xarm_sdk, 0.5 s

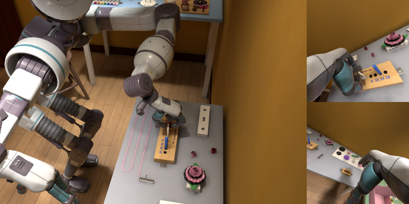R 398 -725 317, 0 0 -100, 99 -11 0, 119, tips 21 -14 152, 30 130 154, 6 130 155. L 647 -232 78, 0 3 -100, -97 -24 -1, 9, tips 24 -37 133, 26 -79 135, 9 -55 93. Camera 724 -1035 988, -13 71 -69, 98 17 0
right.set_servo_cartesian([398.3, -725.1, 317.3, -179.8, 0.1, 83.6])
right.set_gripper_position(850)
right.move_thumb(21.3, -13.6, 151.9)
right.move_index(29.9, 129.6, 153.6)
right.move_middle(5.7, 130.3, 154.5)
left.set_servo_cartesian([646.5, -232.4, 78.4, -179.3, 1.9, -75.9])
left.set_gripper_position(63)
left.move_thumb(24.2, -37.4, 133.4)
left.move_index(26.1, -78.7, 135.4)
left.move_middle(8.6, -54.6, 92.7)

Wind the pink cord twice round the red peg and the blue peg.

right.set_servo_cartesian([398.1, -724.9, 317.5, -179.8, 0.1, 83.6])
right.move_thumb(21.2, -13.5, 151.9)
right.move_index(30.0, 129.5, 153.6)
left.set_servo_cartesian([629.5, -258.1, 135.9, -178.4, 1.7, -78.4])
left.move_thumb(24.3, -36.9, 133.4)
left.move_index(25.9, -78.7, 135.3)
left.move_middle(8.6, -54.4, 92.4)
